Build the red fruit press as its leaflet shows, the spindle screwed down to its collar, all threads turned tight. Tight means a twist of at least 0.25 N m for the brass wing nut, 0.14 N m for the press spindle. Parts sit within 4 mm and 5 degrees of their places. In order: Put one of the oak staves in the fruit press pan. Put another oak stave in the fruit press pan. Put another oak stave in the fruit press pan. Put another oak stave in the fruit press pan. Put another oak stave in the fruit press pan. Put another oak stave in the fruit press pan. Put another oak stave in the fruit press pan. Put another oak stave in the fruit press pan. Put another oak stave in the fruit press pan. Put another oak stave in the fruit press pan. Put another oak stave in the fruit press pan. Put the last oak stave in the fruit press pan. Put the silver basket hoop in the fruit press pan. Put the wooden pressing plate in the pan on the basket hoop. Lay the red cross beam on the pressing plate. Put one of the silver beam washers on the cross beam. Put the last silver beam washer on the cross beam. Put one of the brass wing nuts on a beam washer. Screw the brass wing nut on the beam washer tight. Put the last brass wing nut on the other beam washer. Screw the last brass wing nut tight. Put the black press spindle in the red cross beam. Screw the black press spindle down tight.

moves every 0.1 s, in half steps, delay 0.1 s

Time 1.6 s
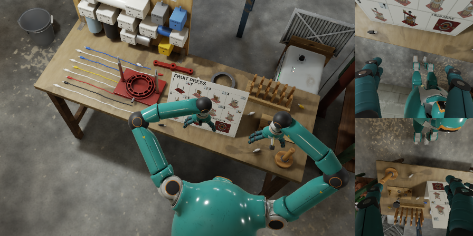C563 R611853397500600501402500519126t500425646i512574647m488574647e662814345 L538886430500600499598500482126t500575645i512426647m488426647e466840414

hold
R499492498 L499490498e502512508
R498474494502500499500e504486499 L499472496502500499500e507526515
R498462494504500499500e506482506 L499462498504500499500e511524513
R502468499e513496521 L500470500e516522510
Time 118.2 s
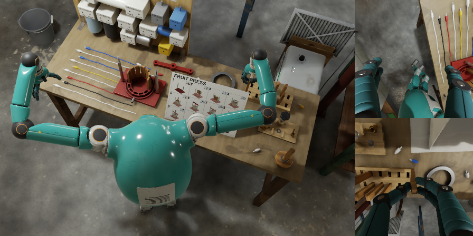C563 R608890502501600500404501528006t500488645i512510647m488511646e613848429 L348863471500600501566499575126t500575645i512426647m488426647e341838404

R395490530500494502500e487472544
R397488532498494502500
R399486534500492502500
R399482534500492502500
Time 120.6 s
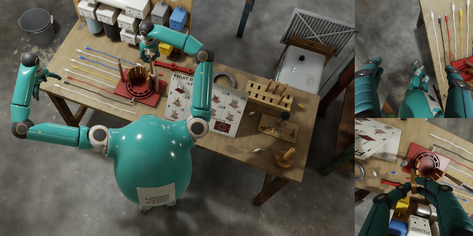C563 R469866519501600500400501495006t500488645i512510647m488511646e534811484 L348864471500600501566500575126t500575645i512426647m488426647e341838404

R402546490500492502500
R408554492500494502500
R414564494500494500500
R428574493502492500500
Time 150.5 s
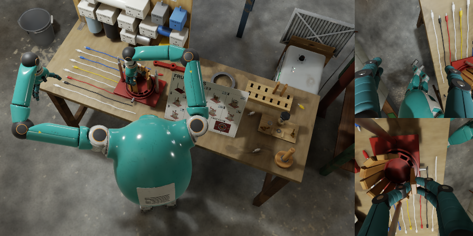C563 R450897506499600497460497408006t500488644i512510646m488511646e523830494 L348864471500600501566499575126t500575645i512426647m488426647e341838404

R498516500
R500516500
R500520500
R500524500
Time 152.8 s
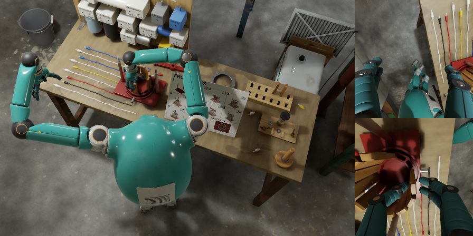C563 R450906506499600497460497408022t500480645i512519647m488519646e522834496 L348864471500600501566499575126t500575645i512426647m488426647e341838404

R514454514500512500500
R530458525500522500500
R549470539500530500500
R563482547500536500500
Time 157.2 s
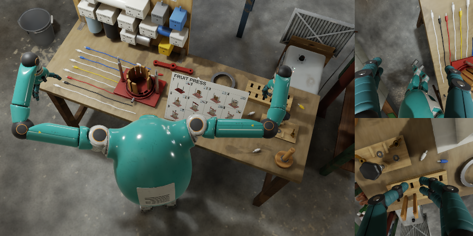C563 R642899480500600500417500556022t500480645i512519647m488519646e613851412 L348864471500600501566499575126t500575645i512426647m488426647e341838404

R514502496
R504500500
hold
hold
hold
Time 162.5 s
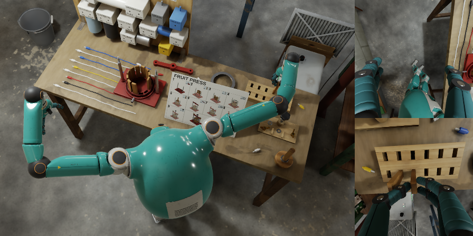C563 R658908508500600500407500537009t500487646i512512647m488513647e628846440 L360864428500600501549499587126t500575645i512426647m488426647e367838361

Rt500511495i500491496m500492497
Rt500522488i500483492m500484493
Rt500529482i500477488m500478489
Rt500527484i500478489
Rt500527484i500477489m500478490
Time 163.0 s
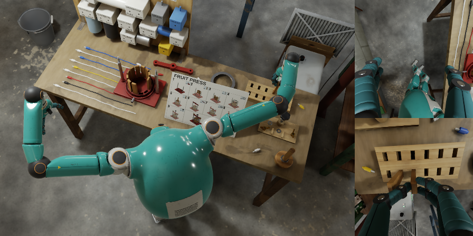C563 R658908508500600500407500537006t500489645i512511646m488512646e628846440 L360864428500600501549499587126t500575645i512426647m488426647e367838361

hold
hold
R500478500e502506498
R500452500500498500500
R495436503500488500500
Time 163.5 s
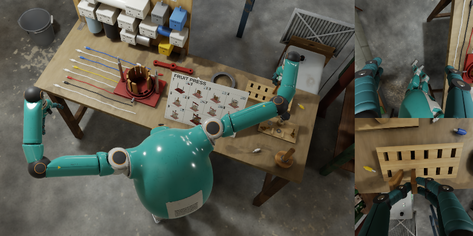C563 R658903508500600500407500537006t500489645i512511646m488512646e628846440 L360863428500600501549499587126t500575645i512426647m488426647e367837360

R486432508500474500500
R459436523500454500500
R430446536498438498500
R409464542498430498500
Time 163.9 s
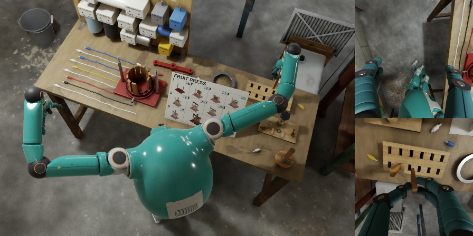C563 R651890512500600500401500512006t500489645i512511646m488512646e627845442 L360864427500600501549500587126t500575645i512426647m488426647e367837360

R401480540500430500500
R398486535500432502500
R397488529500432502500
R393484518500430500500
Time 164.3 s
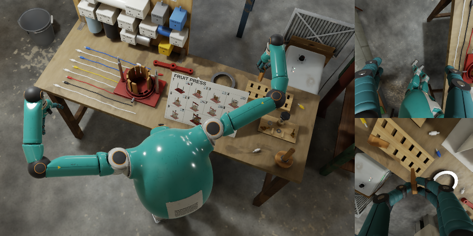C563 R629885520500600500408500460006t500489645i512511646m488512646e624842447 L360864428500600501549500587126t500575645i512426647m488426647e367837360

R392480510500432500500
R393476504500432502500
R394474498500432502500
R395474496500432502500
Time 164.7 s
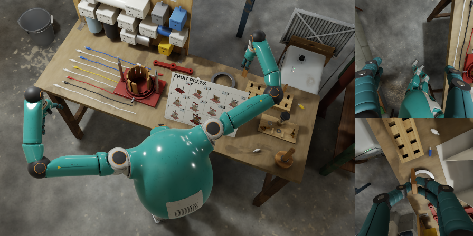C563 R606881522500600500441500419006t500489645i512511646m488512646e622840451 L360864428500600501549499587126t500575645i512426647m488426647e367837360

R397474497500432500500
R394472500500430500500
R394472502500432502500e464474540
R393474506498432502500e455466542
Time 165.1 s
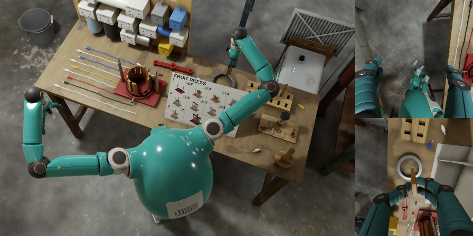C563 R579874522500600500497500400006t500489645i512511646m488512646e615835460 L360864428500600501549500587126t500575645i512426647m488426647e367837361

R394474510500432500500e451470546
R396478513500432500500e446474549
R395480517500432502500e440476550
R393480518500432502500e432474548
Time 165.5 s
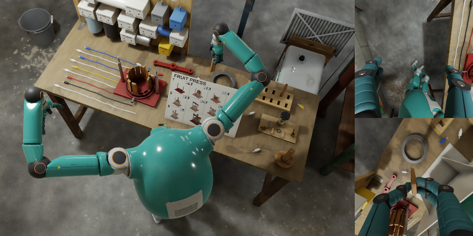C563 R556869525500600501547500412006t500489645i512511646m488512646e603829470 L360863427500600501549499587126t500575645i512426647m488426647e367837360

R393484518498432500500
R395480517500432502500
R395482515500430502500
R394484512500432500500
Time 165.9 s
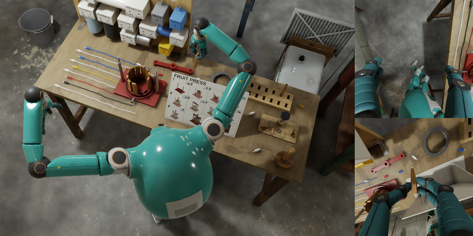C563 R532865529500600499585500448006t500489645i512511646m488512646e585825480 L360864428500600501549499587126t500575645i512426647m488426647e367838361

R392482510502432500500
R391482506502430502500
R393482498500430502500e409490519
R394482490500432500500t500526485m500478488e409488509
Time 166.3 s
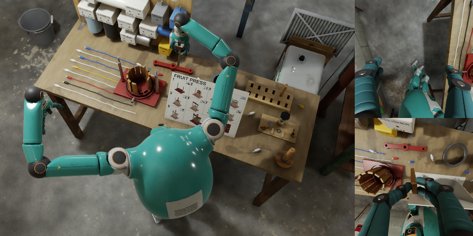C563 R508861530500600499600500498006t500489645i512511646m488512646e565823486 L360864428500600501549500587126t500575645i512426647m488426647e367838361

R394480482500432500500
R395484472500432502500
R397490464500430502500
R403500455502430500500
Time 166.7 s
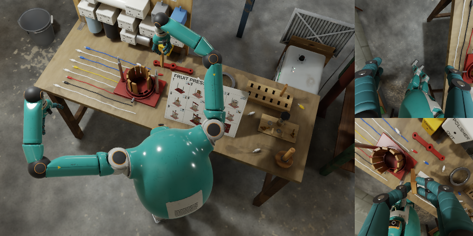C563 R488858525500600499591500542006t500489645i512511646m488512646e549822487 L360864428500600501549500587126t500575645i512426647m488426647e367838361

R406514449502430500500
R416536449500430502500
R428558452498430502500
R445578459498430502500e478532510
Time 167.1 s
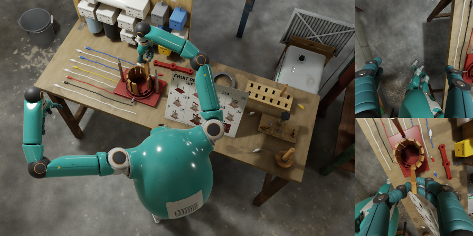C563 R468863514500600500556500583006t500489645i512511646m488512646e535824486 L360864427500600501549499587126t500575645i512426647m488426647e367838361

R461592470500430502500
R477600479500432502500
R486604487500436500500
R493584495500450502500
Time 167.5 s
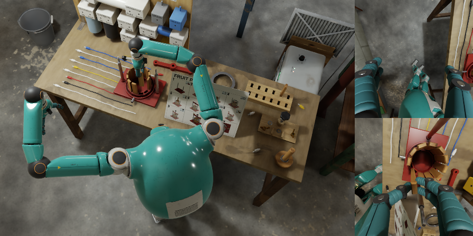C563 R460884508501600500507500600006t500489645i512511646m488512646e531833489 L360864427500600501549499587126t500575645i512426647m488426647e367837360

R499562496498466502500
R500532498500484500500
R500510500500496500500
hold
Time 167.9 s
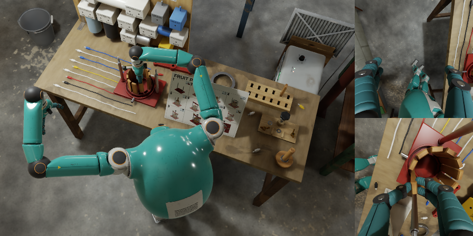C563 R460895508500600500486500599006t500489645i512511646m488512646e532841492 L360864428500600501549499587126t500575645i512426647m488426647e367837361

hold
R499506494504504503500
R496512487507504505500
R496514487505504505500
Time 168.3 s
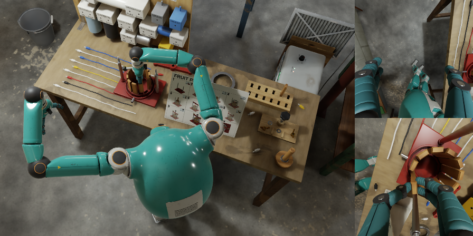C563 R459896507499600501487498599006t500489645i512511646m488512646e533841492 L360864428500600501549499587126t500575645i512426647m488426647e367837360

R498514489503504505500
R499514494
R500512498
R500512500
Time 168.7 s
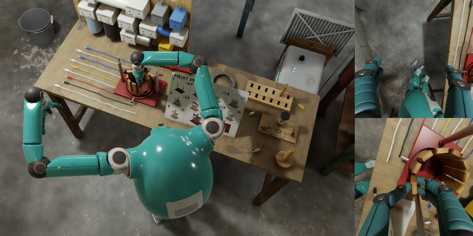C563 R459899505496600504489496599006t500489645i512511646m488512646e535842493 L360864428500600501549499587126t500575645i512426647m488426647e367837360

R498516500
R500520500
R500524500
R500524500
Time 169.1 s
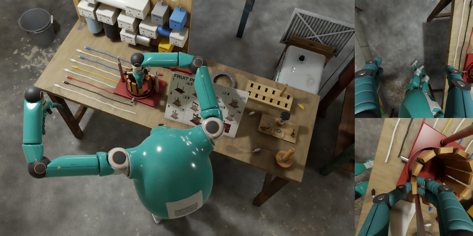C563 R459903505496600504489496599006t500489645i512511646m488512646e535844494 L360864428500600501549499587126t500575645i512426647m488426647e367837360

R500524500e498502502
R500514500e500498500
Rt500526486i500477488m500478490
hold
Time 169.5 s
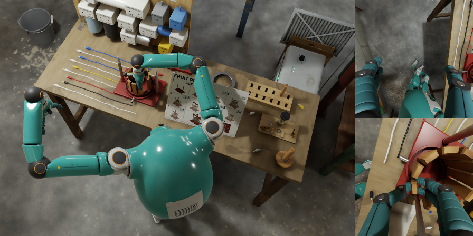C563 R458906505496600504489496599006t500489645i512511646m488512646e535844494 L360863427500600501549499587126t500575645i512426647m488426647e367838360

hold
R502510500500500498500t500513494i500488495m500489496
Rt500500499i500500501m500499500
Rt500498500i500501500m500501500
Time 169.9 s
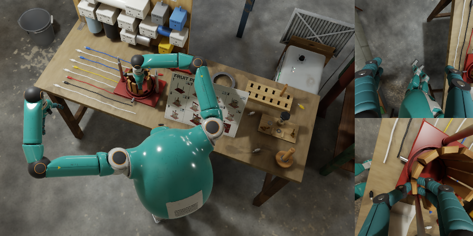C563 R458906505496600504489495599006t500489645i512512646m488512646e534844494 L360864427500600501549499587126t500575645i512426647m488426647e367838361

Rt500498500i500503500m500503500
Rt500497500i500504500m500504500
Rt500495500i500506500m500506500
Rt500495500
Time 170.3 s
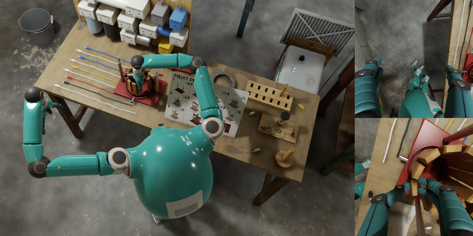C563 R459907505497600504489495599013t500485645i512515647m488515646e534845494 L360864428500600501549499587126t500575645i512426647m488426647e367838361

Rm500502500
hold
hold
R500488500
